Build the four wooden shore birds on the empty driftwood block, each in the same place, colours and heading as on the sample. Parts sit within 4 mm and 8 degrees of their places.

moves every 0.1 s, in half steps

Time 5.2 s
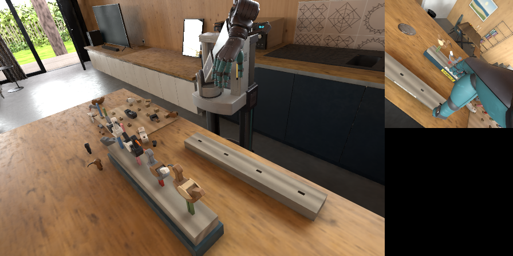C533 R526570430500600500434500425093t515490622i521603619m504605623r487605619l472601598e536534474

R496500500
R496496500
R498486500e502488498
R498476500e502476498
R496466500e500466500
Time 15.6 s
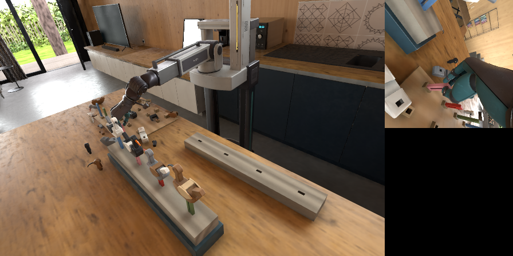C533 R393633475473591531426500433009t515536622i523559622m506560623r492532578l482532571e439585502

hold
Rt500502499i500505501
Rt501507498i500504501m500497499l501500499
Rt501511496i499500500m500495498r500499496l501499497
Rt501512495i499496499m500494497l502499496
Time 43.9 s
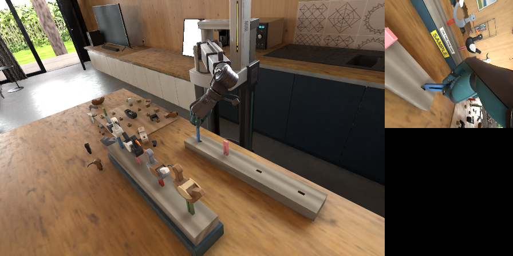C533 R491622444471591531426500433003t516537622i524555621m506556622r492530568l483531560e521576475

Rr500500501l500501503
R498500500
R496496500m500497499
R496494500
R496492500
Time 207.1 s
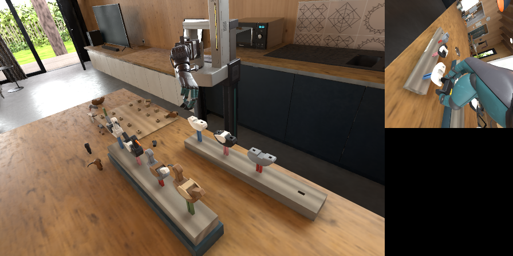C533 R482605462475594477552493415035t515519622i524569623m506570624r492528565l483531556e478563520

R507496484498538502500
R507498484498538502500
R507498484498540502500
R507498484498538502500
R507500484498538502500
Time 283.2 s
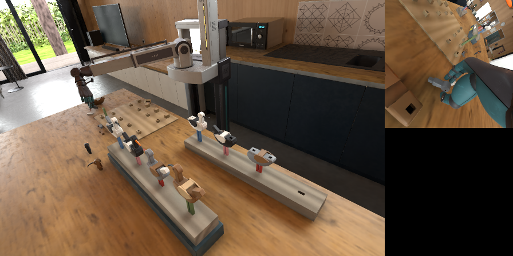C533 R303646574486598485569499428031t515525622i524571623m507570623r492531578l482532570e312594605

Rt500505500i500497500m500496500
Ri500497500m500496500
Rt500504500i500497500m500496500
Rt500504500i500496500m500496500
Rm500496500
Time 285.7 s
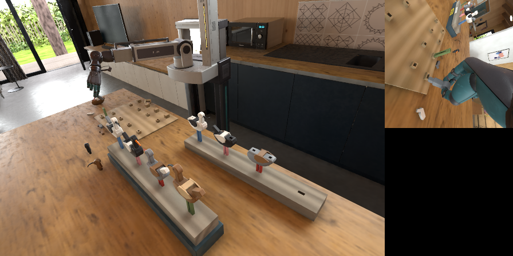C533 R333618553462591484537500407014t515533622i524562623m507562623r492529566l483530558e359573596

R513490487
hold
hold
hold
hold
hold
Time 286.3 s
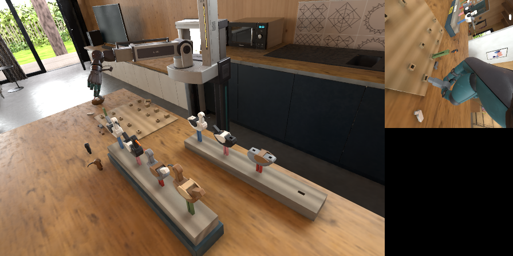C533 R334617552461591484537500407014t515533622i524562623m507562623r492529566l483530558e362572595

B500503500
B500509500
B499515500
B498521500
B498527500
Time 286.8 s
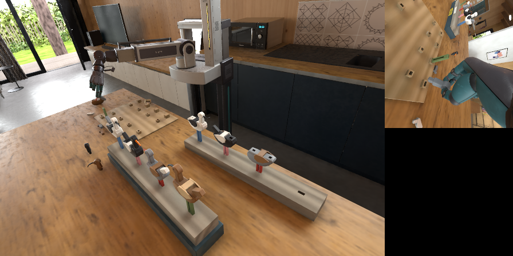C533 R338617548461591484537499407014t515533622i524562623m507562623r492529566l483530558e367572591

B498533500
B498539500
B498544500
B497548500
B496553500
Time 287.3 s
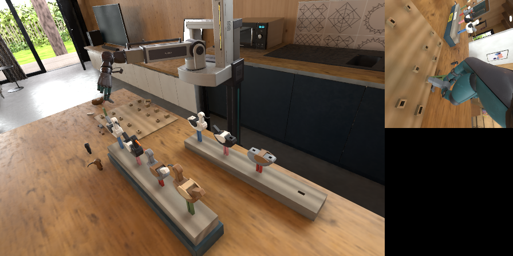C533 R358617532461591484537500407014t515533622i524562623m507562623r492529566l483530558e385572577

B496556500
B497559500
B497561500
B496564500
B496565500
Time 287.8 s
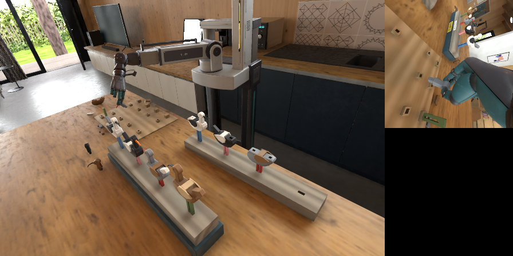C533 R385617511461591484537500407014t515533622i524562623m507562623r492529566l483530558e411572557

B496564501
B496565501
B496564500
B496564500
B496561500
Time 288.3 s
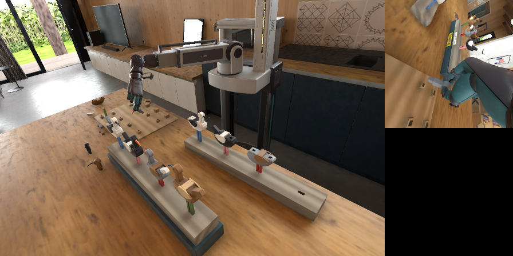C533 R414617489461591484537500407014t515533622i524562623m507562623r492529566l483530558e439572535

B496558500
B497556500
B497551500
B497548500
B497543500
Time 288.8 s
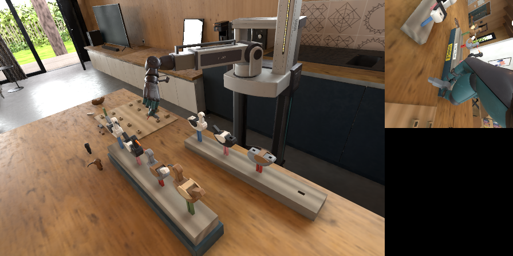C533 R436617472461591484537500407014t515533622i524562623m507562623r492529566l483530558e463572517

B498537500
B498533500
B498527500
B499520500
B499514500
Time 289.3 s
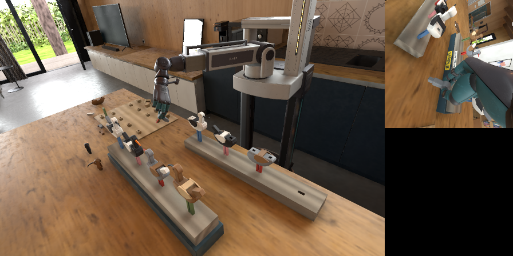C533 R448617463461591484537500407014t515533622i524562623m507562623r492529566l483530558e476572507

B499508500
hold
hold
hold
hold
hold
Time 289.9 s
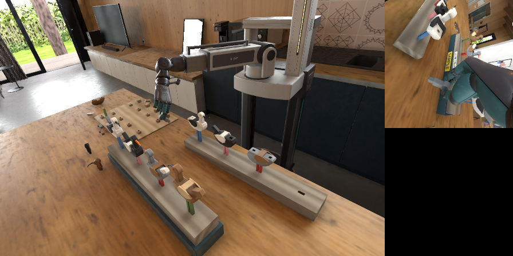C533 R449617462461591484537500407014t515533622i524562623m507562623r492529566l483530558e477572505

R519494483498508504500
R540488465497516510500
R554482441497522514500
R553480421495526516500
R548478409495528518500
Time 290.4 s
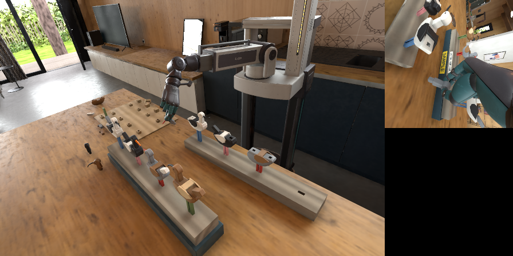C533 R459614450451586489522500402014t515533622i524562623m507562623r492529566l483530558e495571496

R547476403497528518500
R552476405499526516500t502507498m499495498r499501498
R562476412499526516500
R573476421499526518500
R581476431499526518500
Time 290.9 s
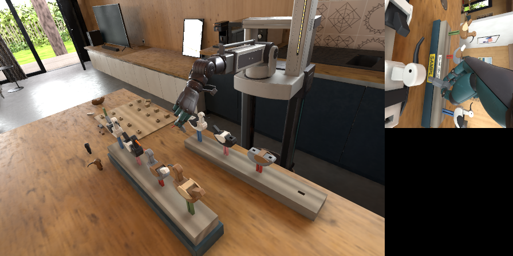C533 R475607427437577504495501400014t516533622i524562623m506561623r492529566l483530558e519569473

R588476446501526516500
R595478456503526516500
R600478471503528516500t500508497i499497499
R602480479503528516500
R598486472507530518500
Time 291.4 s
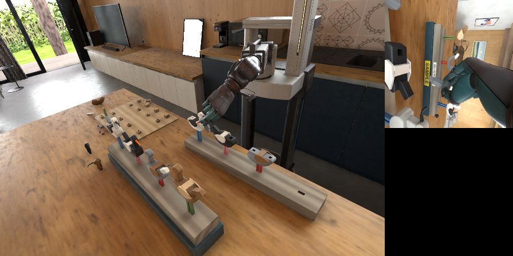C533 R502600416429566523470500405014t516533622i524563623m506561623r492529566l483530558e550568456

R591496460509532517500t499507498
R588504444509532517500
R582512435511532517500
R577516433511532515500
R575516433511530513500
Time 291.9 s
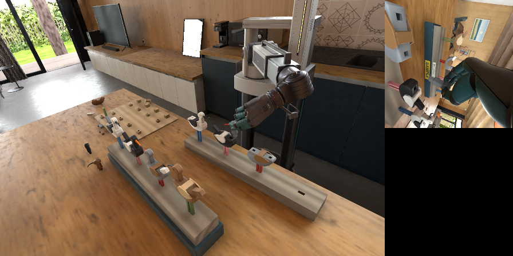C533 R526601403429551549443500418015t515533622i523562623m506561623r492529566l483530558e576573427

R564516444511526511500
R549520455510520507500
R526526476506512502500
R507532490
R496522500
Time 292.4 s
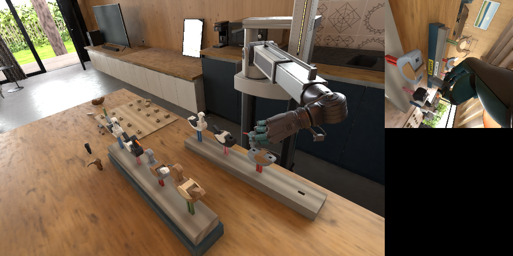C533 R538607393435543563431501428015t515533622i523562623m506561623r492529566l483530558e587581408

hold
hold
hold
R502502502504498500500
R508506507508498503500
R508510507508498503500
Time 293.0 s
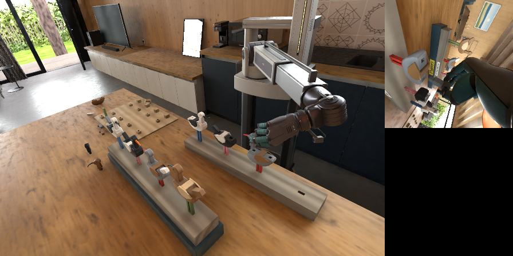C533 R539608394434541563432503427015t515533622i523562623m506561623r492529566l483530558e588583409

R504510504
R500506502
hold
hold
R496502500502500498500
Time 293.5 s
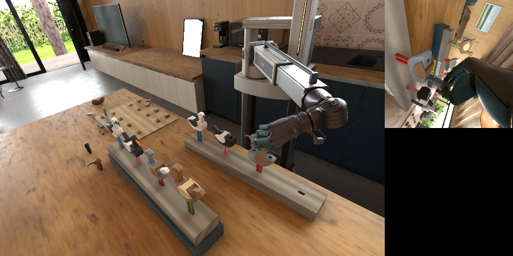C533 R540610394434539564432504427015t515533622i523562623m506561623r492529566l483530558e589585409

R496504500
R496506502
R496506502
R498508500t499507498
R498508500
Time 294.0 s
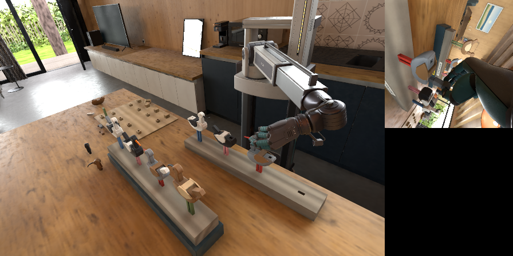C533 R540612395434539564432505427015t515533622i523562622m506561623r492529566l483530558e589586409

hold
hold
hold
R498504500
R498506500
R496506500
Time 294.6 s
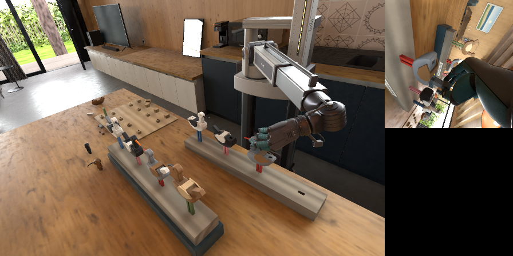C533 R540613395434539564432505427015t515532622i523562622m506561623r492529566l483530558e589587409

R496508500
R498508500
R498508500
hold
hold
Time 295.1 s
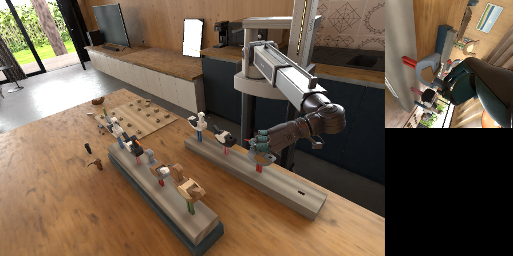C533 R539615395434539564432505427015t514532622i523562622m506561623r492529566l483530558e589589409

hold
Rt500504499i500499500m500498499r500500499
Rt499500500i500499500m500501500r500500501l499500500
Rt500499500i500501500r499500500l499500500
Rr500500499l501500500
Rt500499500i500502500m500501500r500500499l501500500
Rt500499500
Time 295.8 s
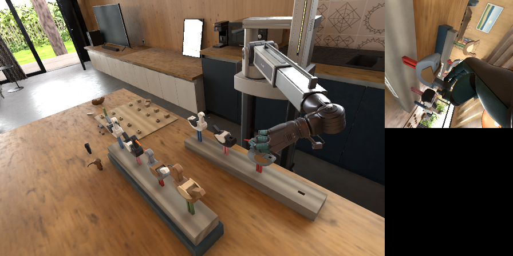C533 R539615394434539564432505427018t514531622i524564623m506563623r492529566l483530558e589589409

Rt500495500i500505500m500505500r500500501l500500501
Rt501494500i500506500m500507500r500500504l500500502
Rr500500506l500501508
Rr499502508l500501509
Rr499502507
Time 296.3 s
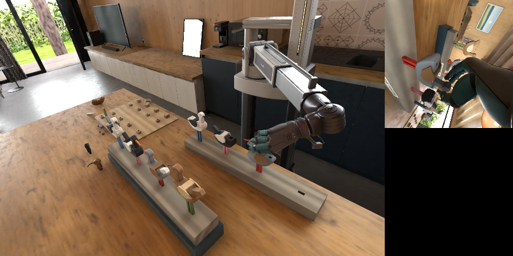C533 R539615394434539564432505427031t515525622i524570623m506570623r491530574l482531566e589589409

Rl500501506
R500498498r500501502l500501502
R504496494l500501502
R509494491l500501502
R509492489
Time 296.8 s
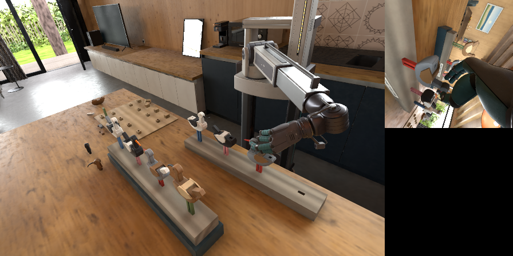C533 R541614393434539564432505427031t515525622i524570623m506570623r491532578l482532570e590588408

R513490485
R517488481
R515490483
hold
hold
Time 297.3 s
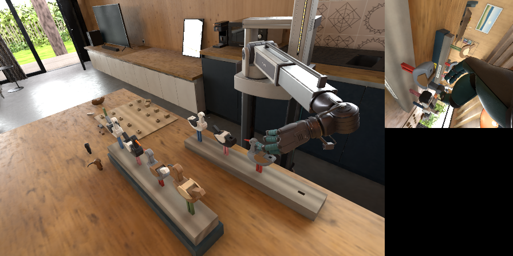C533 R545612389434539564432505427031t515525622i524570623m506570623r491532578l482532570e593586404

hold
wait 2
R498498500t500496501i500505501m500497499
Rt500486502i498516500m499488495
Rt500474501i496526498m499474479
Rt500474499i493526495m500475474
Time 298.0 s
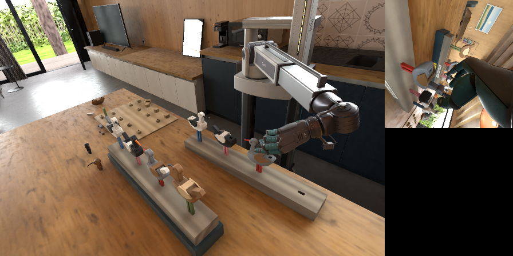C533 R545612389434539564432505427050t515506624i521591622m505550610r491532578l482532570e593586404

Rt500479498i494518496m501481473
Rt500488498m501492484
Rm501495490
hold
R496498502500498498500t500502500i499498501
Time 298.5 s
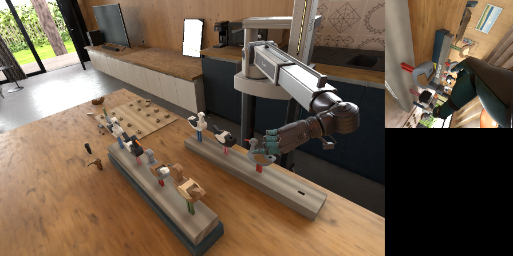C533 R545612389434539564432505427065t515490622i516603619m506537587r491532578l482532570e593586404

R486492507496496494500t500505500i499495501
R471482514491496489500t500509500i499493502
R461472521485494483500t500510500i500491502
R452466525481490479500t500511500i500494502
R446462529481490477500t500511500i500493502
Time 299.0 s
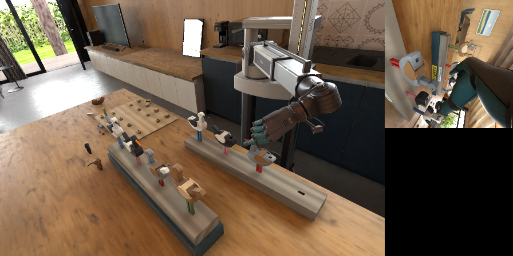C533 R536606394437556554438505422046t515504622i515593621m506536587r491532578l482532570e584576413

R444462528481490477500t500511500i500493501
R446464527481490477500t500509500i500491501
R452466525483490477500t500506500i500491501
R458472523487492481500t500504500i500490501
R465478518491494485500t500504500i500489500
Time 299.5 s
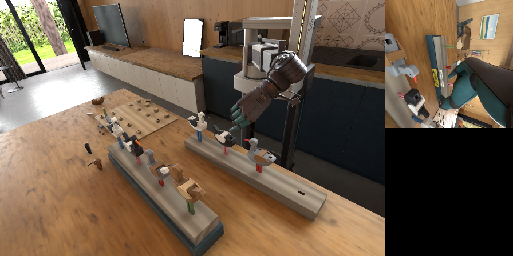C533 R524597400446575539446505416028t515515622i515579623m506536587r491532578l482532570e567561429

R479488509495498492500t500504500i500490500
Rt500506500
Rt500507500i500494500
Rt500507500
Rt500499500
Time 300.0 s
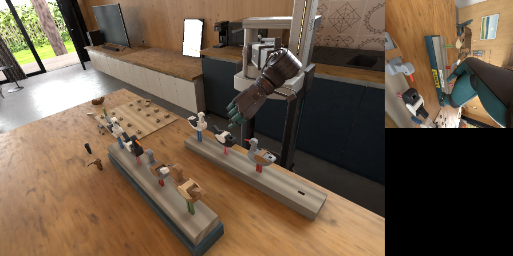C533 R522596401448576538446505416014t515524622i515568623m506536587r491532578l482532570e564559431

R496498502t500504499i500493499m500499498r500499498l501500499
Rt500502500i499500500m499500500r500499500l500500501 B500499500
Rt500503500i500498500l500500501 B500495500
Rt501506498i501496499m500499498r500499497l501500499 B501489500
Rt500502500i500502500m500500501r500500499l500500501 B501484500
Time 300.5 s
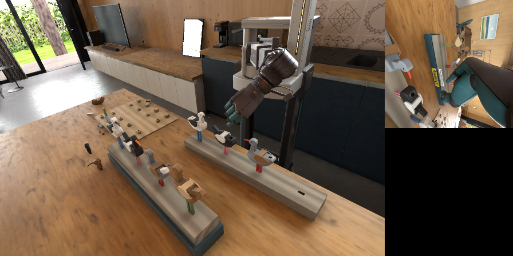C533 R520596403448576538446505416006t516528621i516563622m506536585r491531577l482532569e562558433

B502478500
R498500500 B502473501
B502467501
B503462500
Rl501501500 B503457500
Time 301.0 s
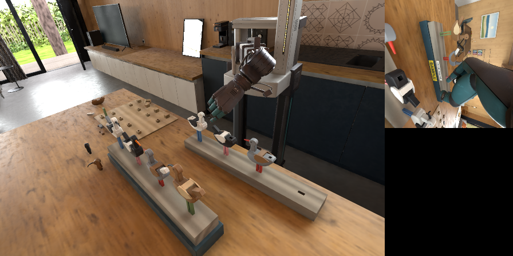C533 R508596412448576538446505416010t515527622i515567623m506536587r491531578l481532571e549558442

B504452501
B504448501
B504445501
B504441501
B504438501
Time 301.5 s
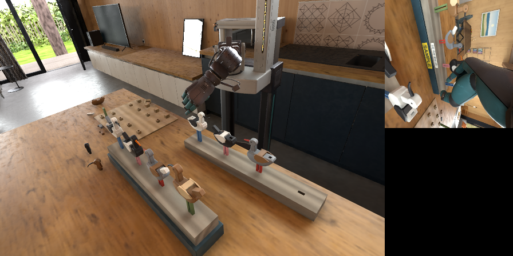C533 R482596431448576538447505416010t515527622i515567623m506536587r491531578l482532570e526558460

B505434500
B505432500
B505430501
B505428501
B506428501
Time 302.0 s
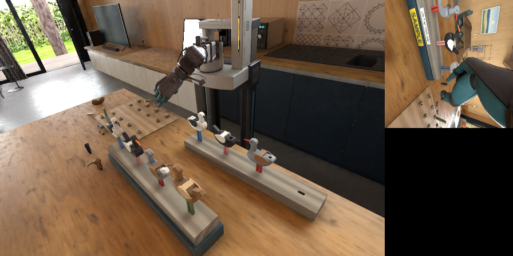C533 R452596454448576538447505415010t515527622i515567623m506536587r491531578l482532570e497558482

B506427501
B505428501
B505428501
B505427501
B505430501
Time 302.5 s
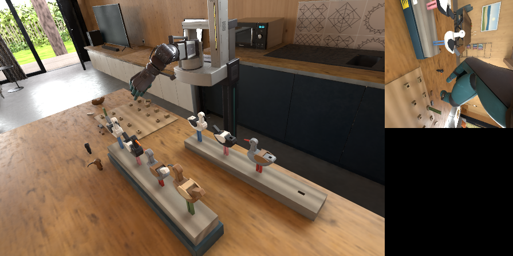C533 R424596476447576538447505415010t515527622i515567623m506536587r491531578l482532570e465558506

B505432501
B505433501
B505437501
B505438501
B504442500
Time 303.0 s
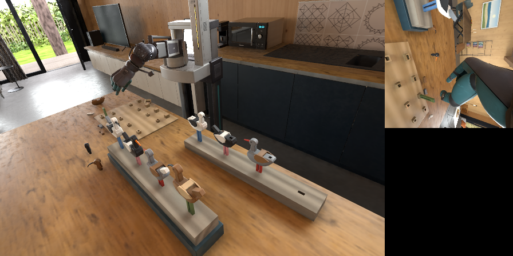C533 R395596497447576537448505415010t515527622i515567623m506536587r491531578l482532570e436558528

B504447500
B504450501
B503454501
B503459500
B503465500
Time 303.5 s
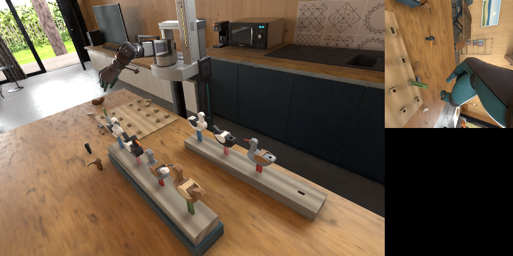C533 R372596514447576537448505415010t515527622i515567623m506536587r491531578l482532570e415558543

B502470501
B501476501
B501481500
B501486500
B501491500
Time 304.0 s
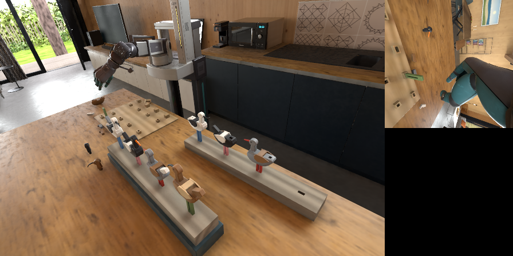C533 R363596520447576537448505415010t515527622i515567623m506536587r491531578l482532570e405558551

hold
hold
hold
hold
hold
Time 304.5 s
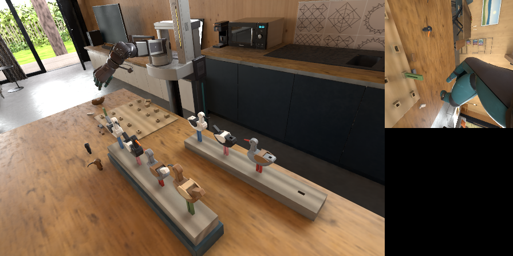C533 R363596520447576537448505415010t515527622i515567623m506536587r491531578l482532570e404558551

R481508509495498492500
R467518518491494483500
R452526527487492477500
R444532532486490473500
R439534536484490471500
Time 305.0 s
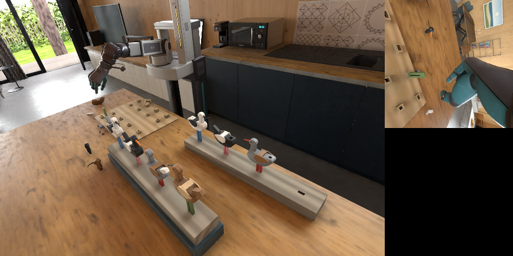C533 R353603526461588526455506411010t515527622i515568623m506536587r491531578l482532570e391560562

R437534536484490469500
R436536534484488467500
R436538534484488467500
R435538536484490467500
R435536536486490467500
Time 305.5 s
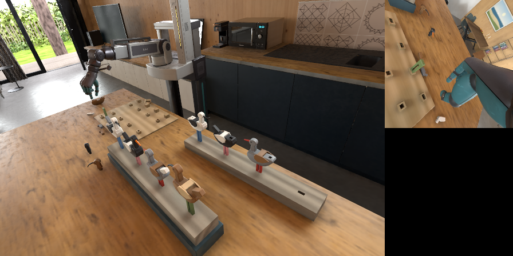C533 R337614535488599509466505406010t515527622i515568623m506536587r491531578l482532570e364565578

R434536536488490467500
R436538534488490467500
R436540534488490467500
R436538534488490467500
R436540534490490465500
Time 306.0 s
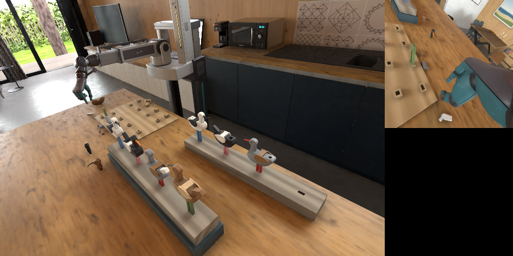C533 R321624544519598498477503403010t515527622i515568623m506536587r491531578l482532570e335575590

R436540534492490465500
R436540532492488465500
R436540532492488465500
R438540532494490466500
R440540530494490468500
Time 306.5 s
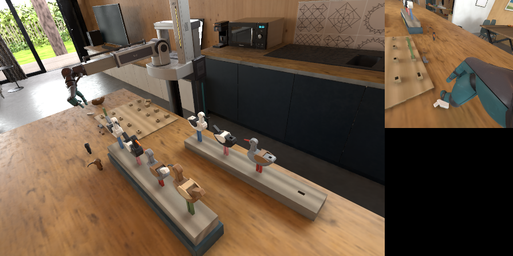C533 R305635553550586495488501401010t515527622i515568623m506536587r491531578l482532570e303590597

R446538529496490470500
R454532523498492474500
R469530514499496484500
R484530507501498492500
R494520504
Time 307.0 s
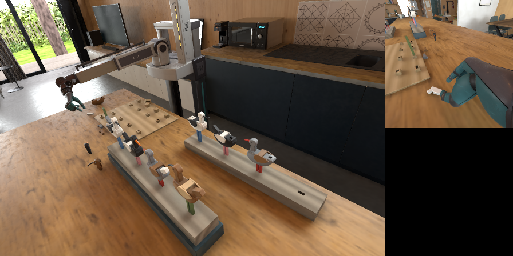C533 R297643558564576496494501400010t515527622i515568623m506536587r491531578l482532570e285603600

hold
R500500498500500500500
hold
R502504500
R514518499
R524530498
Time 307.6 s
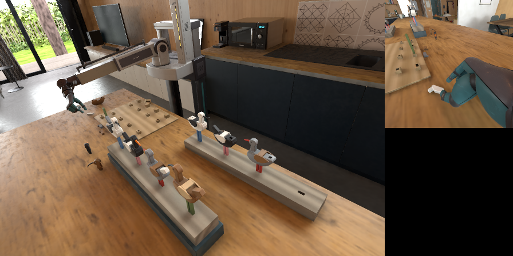C533 R299646557565576497494501400010t515527622i515568623m506536587r491531578l482532570e286605600

R524530498
R520526499
R516520499
R512516499
hold
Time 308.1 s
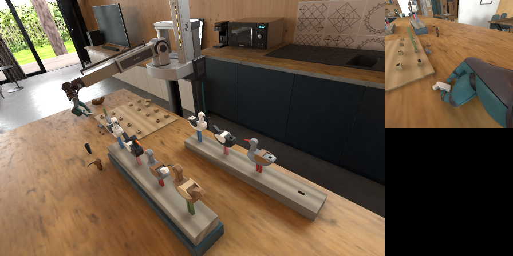C533 R304652557564576497494501400010t515527622i515568623m506536587r491531578l482532570e291611600

hold
R500500500
hold
Rt500502500i500501500
Rt500505500i500498500
Rt500505500
Rt500505500
Rt500504500i501497500
